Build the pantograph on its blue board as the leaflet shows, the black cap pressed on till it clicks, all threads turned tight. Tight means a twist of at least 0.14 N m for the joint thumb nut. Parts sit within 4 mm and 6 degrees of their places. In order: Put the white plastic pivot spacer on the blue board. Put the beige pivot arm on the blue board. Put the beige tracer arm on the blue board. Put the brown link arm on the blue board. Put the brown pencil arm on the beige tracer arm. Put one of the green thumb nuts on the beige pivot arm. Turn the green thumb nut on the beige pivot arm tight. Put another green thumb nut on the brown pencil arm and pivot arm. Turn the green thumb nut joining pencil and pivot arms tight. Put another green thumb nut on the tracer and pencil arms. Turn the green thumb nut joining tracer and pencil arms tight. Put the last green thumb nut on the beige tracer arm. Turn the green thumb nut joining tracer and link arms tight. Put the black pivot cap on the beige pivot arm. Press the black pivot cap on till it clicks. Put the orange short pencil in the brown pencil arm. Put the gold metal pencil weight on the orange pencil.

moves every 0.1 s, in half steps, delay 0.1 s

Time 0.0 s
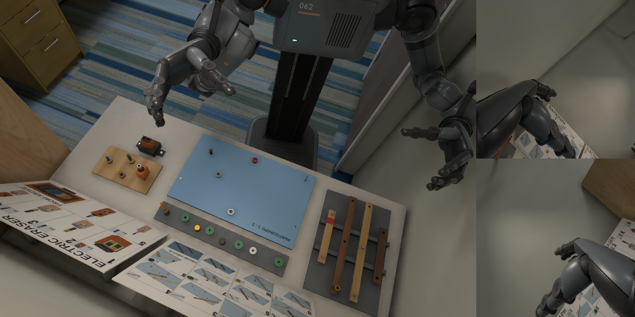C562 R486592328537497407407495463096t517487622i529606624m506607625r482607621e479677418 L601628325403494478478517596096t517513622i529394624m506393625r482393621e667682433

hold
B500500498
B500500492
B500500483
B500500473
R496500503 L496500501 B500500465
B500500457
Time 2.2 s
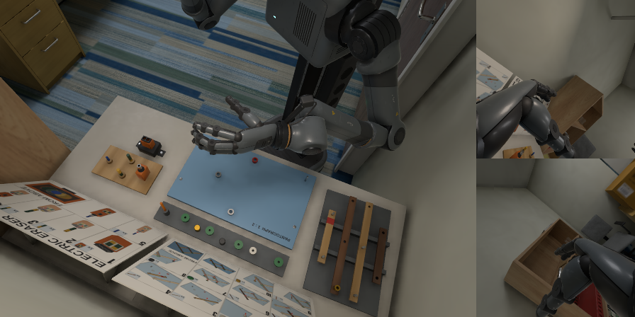C562 R414592436456497410410495544096t517487622i529606624m506607625r482607621e476677502 L489628349418494558556517581096t517513622i529394624m506393625r482393621e613682372

B500500431
B500500437
R500498498 B500500443
L502500498 B500500449
B500500457
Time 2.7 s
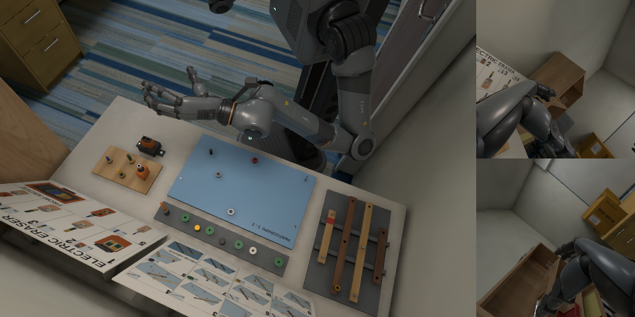C562 R412592476435497424424495565096t517487622i529606623m506607625r482607621e489677524 L463628373435494576574517565096t517513622i529394624m506393625r482393621e589682365

R502500498 B500500465
B500500473
L502500498 B500500480
R500500498 B500500489
R499500496 L502500498 B503500496
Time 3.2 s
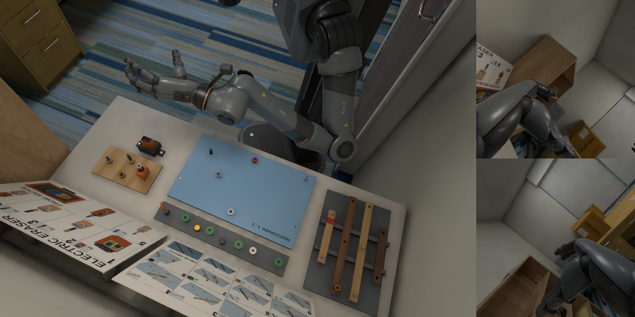C562 R415592495426497433433495574096t517487622i529606623m506607625r482607621e497677534 L453628387445494584582517555096t517513622i529394624m506393625r482393621e577682363

B512500500
R498500498 B527500501
B542500502
B551500502
B554500502
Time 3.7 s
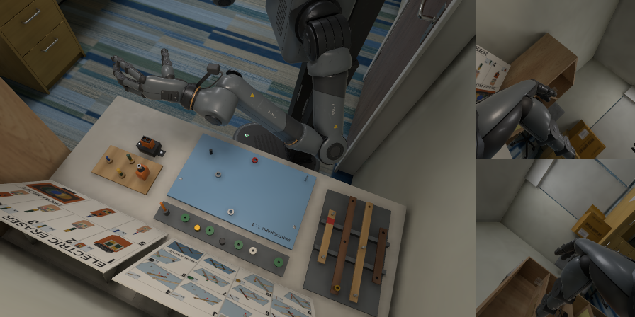C562 R406591494426496433433494574096t517487622i529606623m506607625r482607621e487677532 L444627386446494584582518554096t517513622i529394624m506393625r482393621e566682361

B551500501
B543500501
B529500501
B513500501
B503500505
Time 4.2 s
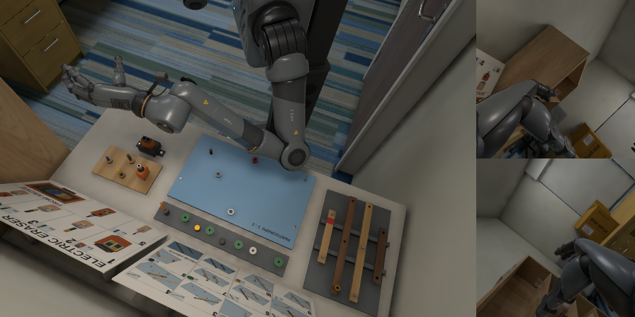C562 R379592489426497433433495574096t517487622i529606623m506607625r482607621e463677528 L418629381446495584582517554096t517513622i529394623m506393625r482393621e543682356

B499500514
B499500528
R495502495 L499502496 B500500540
L497502494 B500500550
R499500494 B500500558
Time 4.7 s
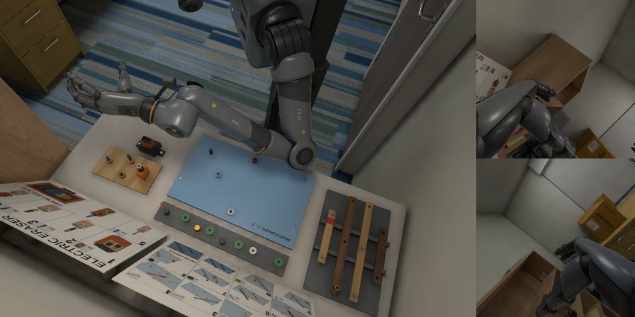C562 R378592478431497428428495569096t517487622i529606623m506607625r482607621e457677522 L424628373440494580578517560096t517513622i529394623m506393625r482393621e550682357

L504498499 B500500566
B500500572
L502500500 B500500576
R500500498 B500500578
B500500579
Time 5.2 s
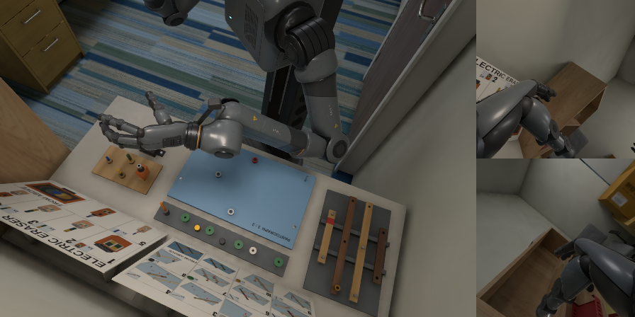C562 R378592437451497413413495549096t517487622i529606623m506607625r482607621e443677500 L449628347422494562561517578096t517513622i529394623m506393625r482393621e574681363

B500500578
B500500575
B500500570
B500500564
B500500555
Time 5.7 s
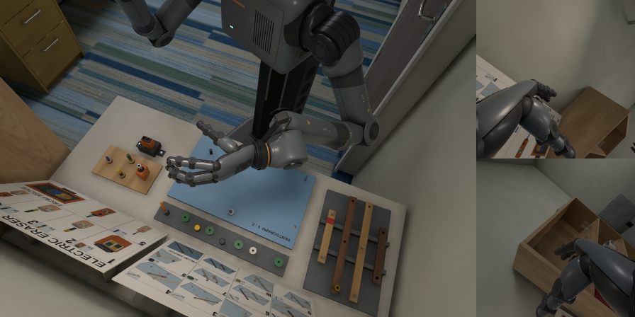C562 R390591393478497403403495523096t517487622i529606623m506607625r482607621e435677472 L483628326408494538536517592096t517513622i529394623m506393625r482393621e599681377

R498500502 B500500546
B500500535
L496500501 B500500524
R498500502 L496500501 B500500511
R497500505
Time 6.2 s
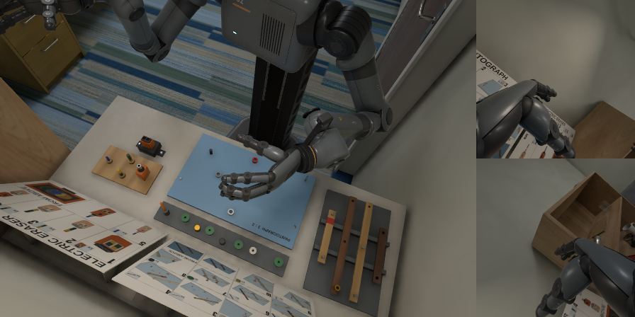C562 R402591370493497400400495507096t517487622i529606623m506607625r482607621e434677455 L504628319403494522521517596096t517513622i529394623m506393625r482393621e611681388

hold
L498498502
hold
hold
hold
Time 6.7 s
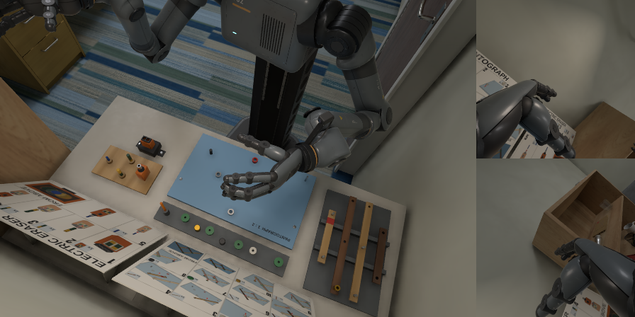C562 R402591370494497400400495506096t517487622i529606623m506607625r482607621e434677455 L504628320403494522521517596096t517513622i529394623m506393625r482393621e610682388

R500496500 L500496500
R500486500e500486500 L500486500e500486500
R500474500e500472502 L500472500e500472502
R500460502e500462502 L500462502e500460500
R500452502e497454494 L500452502e498458498
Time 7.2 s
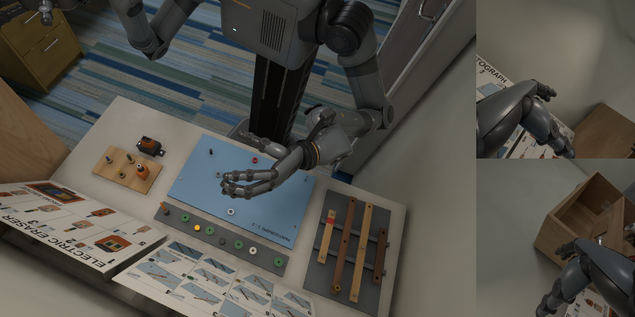C562 R402587370494497400400495506096t517487622i529606623m506607625r482607621e433674455 L504624319403494522521517596096t517513622i529394623m506393625r482393621e610679388

R500448502e497452492 L500448500e497458496
R500452500e497454494 L500452500e497458496
R500456500e498458498 L500456500e500460498
R500462500e500460502 L500460500e500460500
R500462500e500462502 L500462500e500460502
